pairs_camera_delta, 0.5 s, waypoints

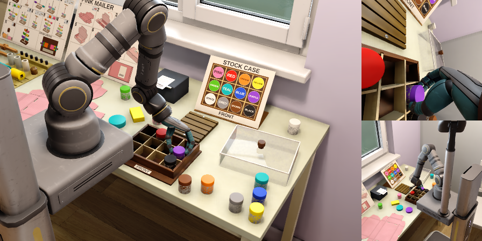R -5 93 1319, 0 98 19, 100 -1 6, 33, tips 13 15 104, 17 61 105, 3 61 105. Base. Camera 894, 2 -81 -58

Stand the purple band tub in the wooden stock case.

position x=+0 y=+1 z=+1 rotation rx=+0.1 ry=+0.0 rz=+0.0 grip=+5 thumb thumb_x=+0 thumb_y=-3 thumb_z=+0 index index_x=+0 index_y=+3 index_z=+0 middle middle_x=+0 middle_y=+3 middle_z=+0 | base forward=+0 left=+0 turn_left=+0.0
